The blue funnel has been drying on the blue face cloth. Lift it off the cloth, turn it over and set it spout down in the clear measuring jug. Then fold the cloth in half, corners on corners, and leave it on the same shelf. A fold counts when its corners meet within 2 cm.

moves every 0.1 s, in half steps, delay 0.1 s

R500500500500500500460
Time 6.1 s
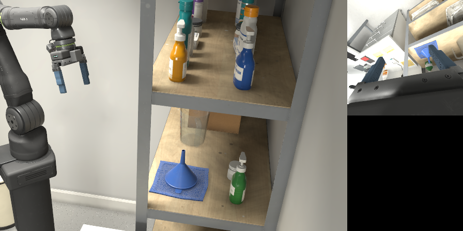C529 R427657561523594474546513588110

R510506497501496497460
R523516493502492490460
R541530488504486482460
R559542484505480475478
R574550478504476469500
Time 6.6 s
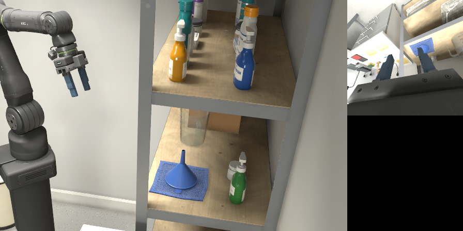C529 R433661559534592479539507592056

R581554475504474464500
R584554476504474462500
R582554477503476461500
R580552476501478462500
R580552476500480464500
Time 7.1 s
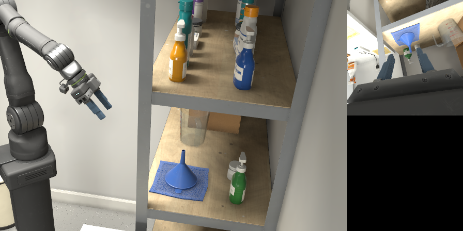C529 R455676553565576493517494598056

R578550477500482464500
R574550478500484464500
R571548480499486467500
R569546481498488470500
R571548480497488468500
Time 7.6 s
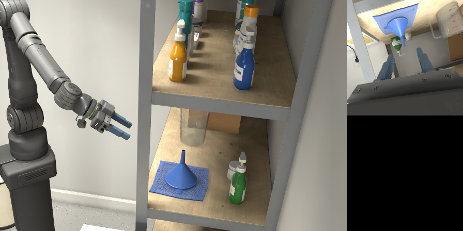C529 R475689547585552505500492600056

R571546480496490466500
R569546481496492466500
R567546482496492466500
R552536483495496471500
R538526486494500479500
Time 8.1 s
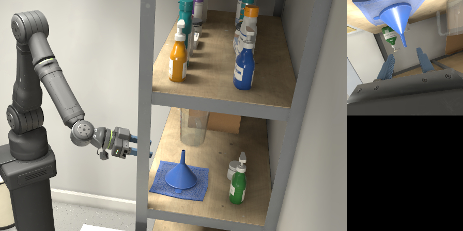C529 R493702542596525511489497599056

R521516492496500487500
R509508496
hold
hold
R501500502500500500484
R511502504
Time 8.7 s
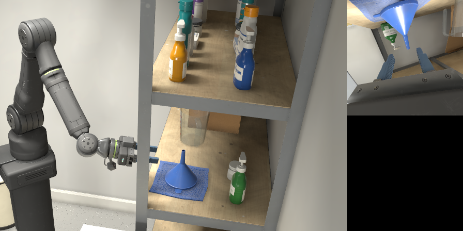C529 R497705540598518510489500599056

R525506505
R542512508
R555516511
R564518511
R565516510
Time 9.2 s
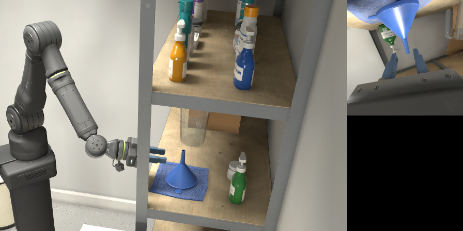C529 R506707542598518511489500599040

R563514509
R558512509
R544508507
R530506505
R514502502
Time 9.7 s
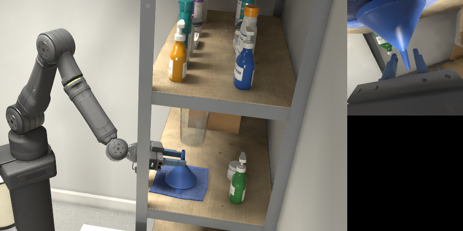C529 R522711544598518511489500599040

R505502502
hold
R500500500500500500473
hold
hold
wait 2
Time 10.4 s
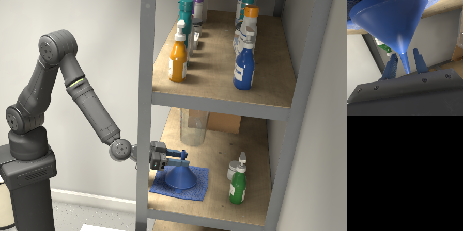C529 R524711544598518510489500599040

hold
R500500500500500500493
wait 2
R500492500500500500504
R502482504501498502500
R507474514503492505500
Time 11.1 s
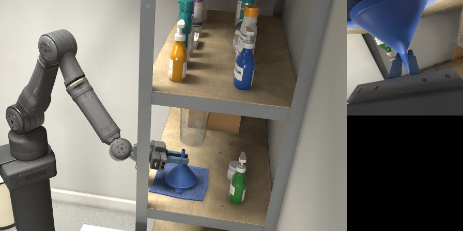C529 R524710544598518511489500599017

R512474528504486513500
R517480543505480522500
R520486553504474530500
R522494556504470534500
R520494557505470538500
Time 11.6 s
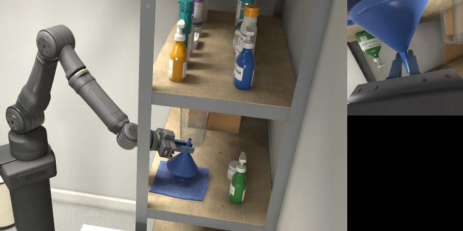C529 R528705555590534528473493596017

R518498554505470540500
R516500550505472540500
R513504543505474542500
R508506534503474541500
R505508524501474542500
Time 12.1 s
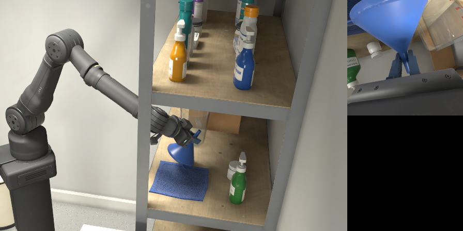C529 R532704568561561551454475585017

R502510517501474542500
R497512508499476543500
R494516501494478541500
R490518498487478540500
R490522494480478537500
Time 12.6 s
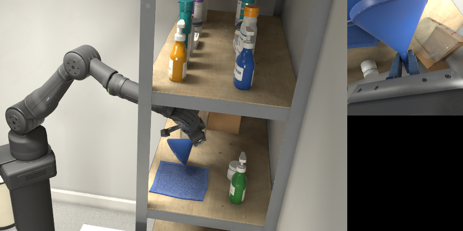C529 R532708571521579558450458576017

R490522489472478534500
R490522485468480530500
R488520481462482523500
R488520477460482518500
R490520476457480517500
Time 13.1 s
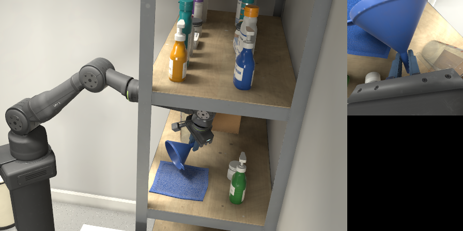C529 R529713567488594533447466578017

R490522471458478514500
R488524468457478513500
R483526466457478513500
R478528466458476514500
R473528464461476515500
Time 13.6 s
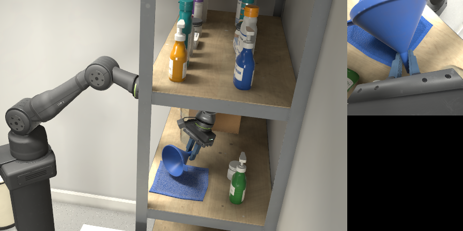C529 R525720558473596491434488575017

R468530467462478514500
R468530471467480514500
R474528479476486510500
R482526487486490507500
R491518496493494504500
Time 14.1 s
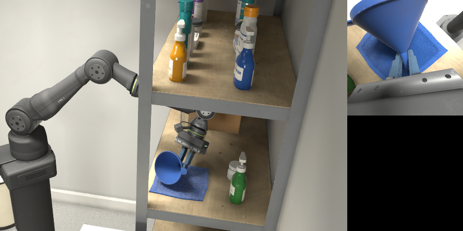C529 R518728551466585459423500564017

R497514499498498501510
R500508500500500500509
hold
R500500500
hold
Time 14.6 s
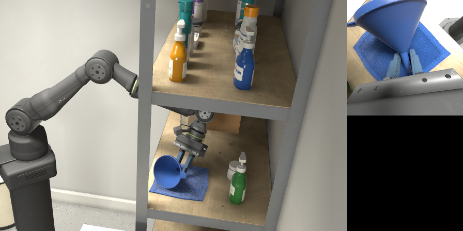C529 R517730550466584457422500562026

hold
hold
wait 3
R504490504
R509480509499502498512
R513470516501504493500
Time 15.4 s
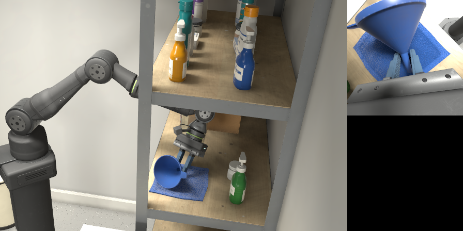C529 R517729551466584457422500563026

R513466518502506486500
R510468520504510473500
R505474522506512463500
R488480526510512457500
R472488530512512458500
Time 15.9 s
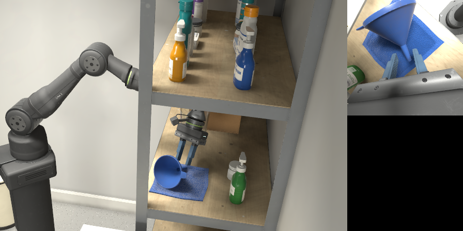C529 R520721556480590462428513568038

R448490526516510465500
R428492522519504475500
R417488508520500486500
R411482497518500491500
R413478483519500493500
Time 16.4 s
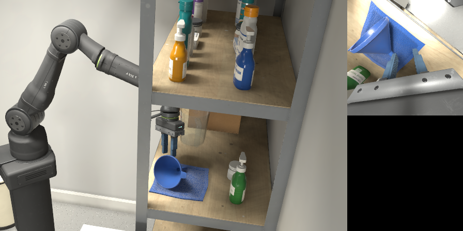C529 R505718561504597476438521575038

R422476470521498494500
R440478452524496490500
R460482442525496487500
R487490437525494483500
R508496440524492481500
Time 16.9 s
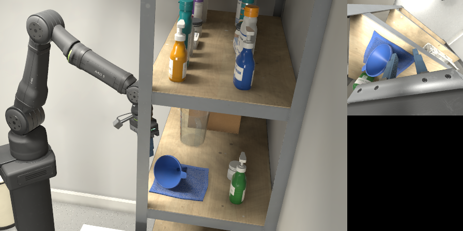C529 R487713552514599496438512577038

R520502454519494484500
R521504470512496487500
R513504487505498493500
R506502495
hold
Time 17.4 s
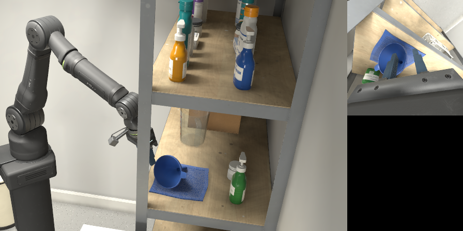C529 R490713541526596512435509576038

hold
R504506504500498500496
R509512509
R514520511
R518522513
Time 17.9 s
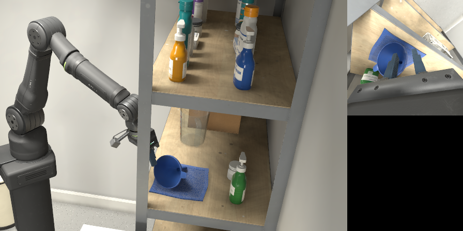C529 R492715542526596512435509575034

R521524514
R517522512
R513518509
R508510507
R504504504
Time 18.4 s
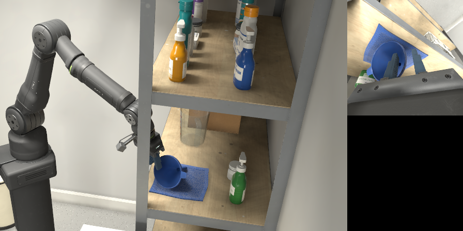C529 R496720545526596512435509575034

hold
R500500500500500500466
hold
hold
hold
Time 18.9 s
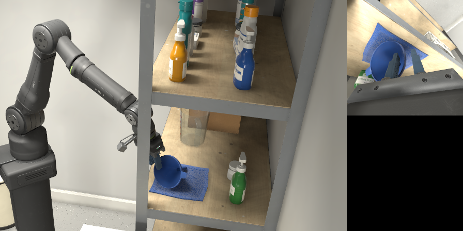C529 R496720546526596512435509575019

hold
hold
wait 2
R500494500
R503486501497498499500
R509480504492496497500
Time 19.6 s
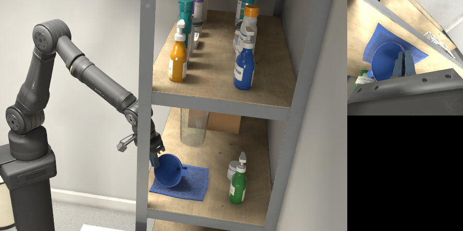C529 R496720546527596512435509575005

R515480508485494496500
R521484512477490494500
R527486518470486493500
R526480521464482491500
R523472524463480489500
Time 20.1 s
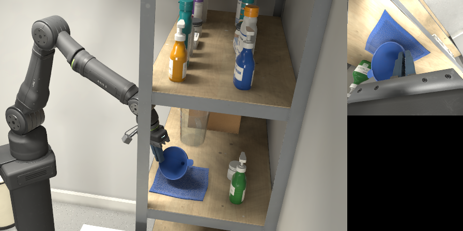C529 R501715548530595498430524567005

R517464529464480487500
R513456531463480485500
R511448530463480485500
R512442532466480486500
R511438535466478486500
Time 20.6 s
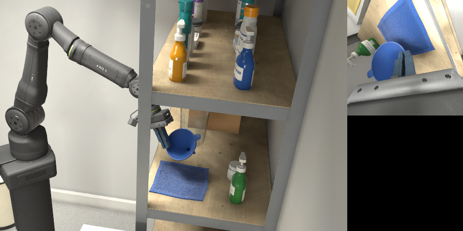C529 R506705556544586473424551540005

R509438536465478484500
R508440534468480485500
R509446531471482488500
R508456525478484491500
R504470518486490494500
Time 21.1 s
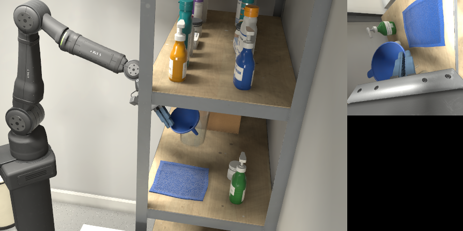C529 R508689565560568459427568507005

R503484510493494495500
hold
R499500498500500500500
hold
R501498502
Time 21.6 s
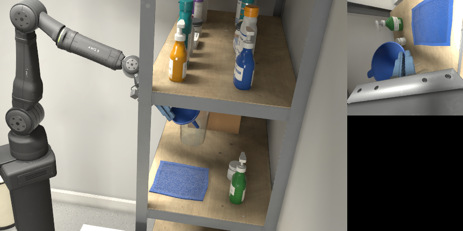C529 R509685567565563458430571498005

R504492509497498499500
R506480517492494497500
R511466530484488495500
R515458544479482495500
R519462555479478497500
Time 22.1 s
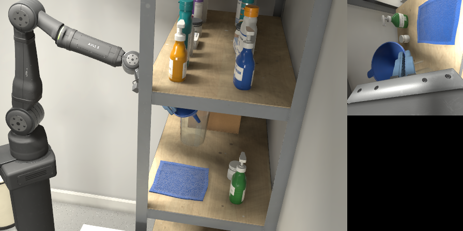C529 R511679573569558457432572488005

R520468562475476499500
R519484560473476505500
R520502557473476509500
R522518547473478513500
R523528542473478518500
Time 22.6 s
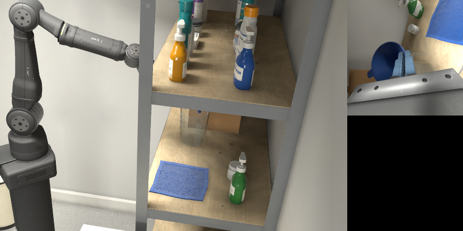C529 R516675588576551460435562457005

R522534536475480521500
R522536531475480521500
R523540529476480523500
R521540523479482524500
R519540520480484523500
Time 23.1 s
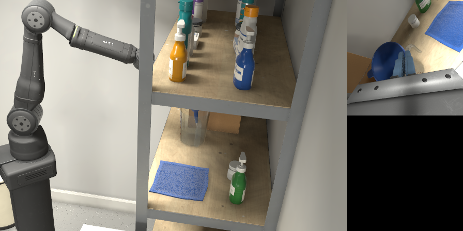C529 R522685597572557461435535432005

R513536513485486519500
R508532507490490512500
R504524503495496507500
R503518501
R500512500499500503516
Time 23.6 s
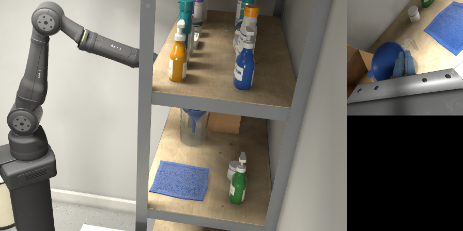C529 R525693600568563461438519424005

R500506500500500500500
R500502500
hold
hold
hold
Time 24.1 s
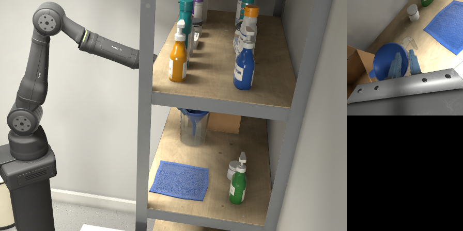C529 R525694599567563461438519424021

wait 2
R496490500
R489480496500498500510
R482476482499496503500
R478480466496494506500
R479496450496492511500
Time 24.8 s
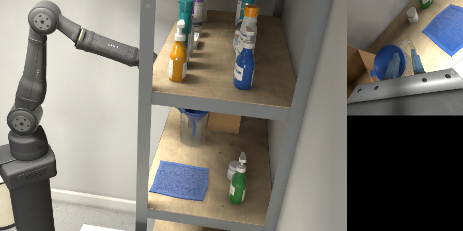C529 R522690597567563462440518422030

R483516439495488516500
R492538435496482522500
R499556440497480526500
R508568445501480529500
R515570450502478530500
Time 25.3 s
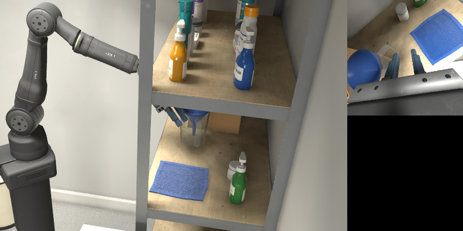C529 R520699581560574469449505414031

R519574453504474534500
R517572453505472533500
R516572456508472530500
R514570462509472527500
R510562470508478521500
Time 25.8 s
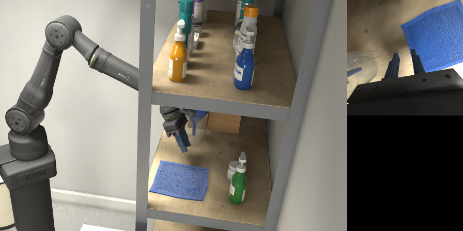C529 R524719568541590486471498404031

R507554479506484513500
R502536490503490505500
R500524496
hold
R500504500
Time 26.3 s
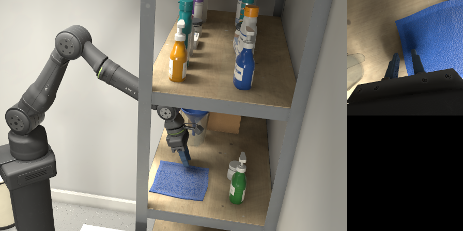C529 R525730564534594494482500402031

hold
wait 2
R500502500
R501506497
R501506497
R499506498
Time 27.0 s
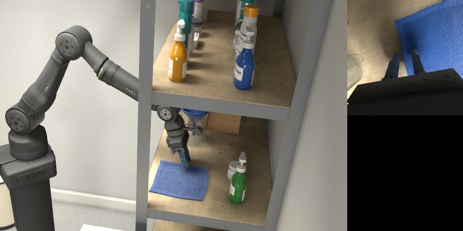C529 R525730564534594494482500402031

R500508500
R500510500
R500508500
R500508500
R500510500
